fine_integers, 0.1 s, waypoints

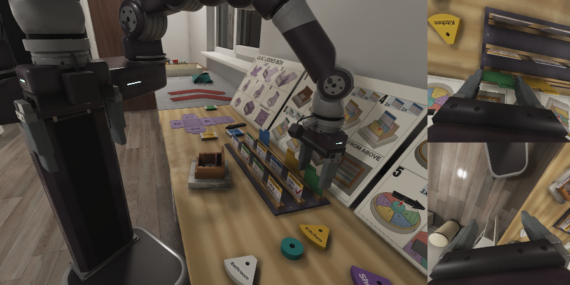R 322 -137 979, 0 0 -100, 0 100 0, 94. L 568 264 821, 0 0 -100, -81 59 0, 70. Base. Camera 665 -261 1140, -55 71 -44, 79 62 0
32239,-13674,97873,2,-31396,10,9400,56759,26361,82080,14165,-27996,-48,7021,0,0,0

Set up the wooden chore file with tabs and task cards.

32279,-13744,97883,1,-31407,3,9400,56760,26402,83866,14076,-28068,-125,6431,57,10,-8
